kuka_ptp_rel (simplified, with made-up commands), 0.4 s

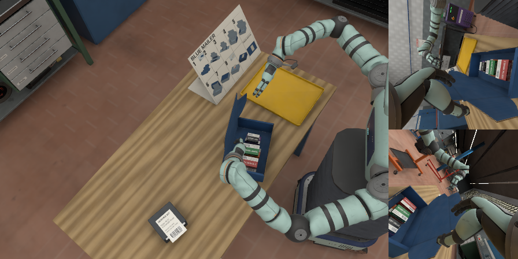R joints 74 74 -47 107 124 -48 -24, 542 -137 287, 36 30 -88, 21 90 39, 60, tips 13 3 105, 18 76 105, 4 76 106. L joints 72 48 -22 76 136 -102 -52, 600 158 280, 45 -30 -84, 39 91 -12, 60, tips 13 -3 105, 18 -76 105, 3 -76 105. Torso joints 216. Base. Camera 497 679 1423, 20 -45 -87, -96 -25 -10

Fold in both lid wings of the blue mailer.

R: PTP_REL {A1 0.36, A2 -4.75, A3 2.15, A4 -7.96, A5 8.97, A6 -10.02, A7 -16.70}
R: GRIP(60.0)
L: PTP_REL {A1 2.40, A2 -1.53, A3 -1.07, A4 -3.98, A5 2.44, A6 -6.48, A7 -6.99}
L: GRIP(60.5)
